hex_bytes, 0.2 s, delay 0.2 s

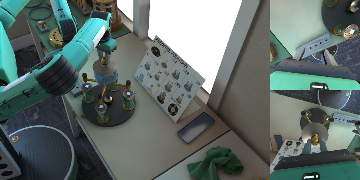R -127 846 903, 0 100 0, -82 0 57, 27. L -308 1004 1063, 0 100 0, -6 0 -100, 70. Base. Camera 1174, 1 76 65, 100 -1 0

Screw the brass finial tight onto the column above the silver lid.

800800800800801D42D0B8008008008008008005DF800800800
